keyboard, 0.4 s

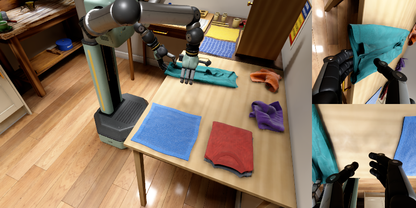R 168 598 802, -1 100 0, -30 0 -95, 26, tips 0 -23 145, 23 20 147, 0 21 147, -23 21 147. L 100 683 1047, 62 76 -20, 73 -65 -23, 40, tips 0 33 145, 23 -25 147, 0 -24 147, -23 -27 147. Base. Camera 1508, 0 70 72, 100 -1 0

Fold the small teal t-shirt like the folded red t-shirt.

L> a3 f3 w2 x14 thumb 0 -5 0 index 0 6 0 middle 0 6 0 ring 0 7 0
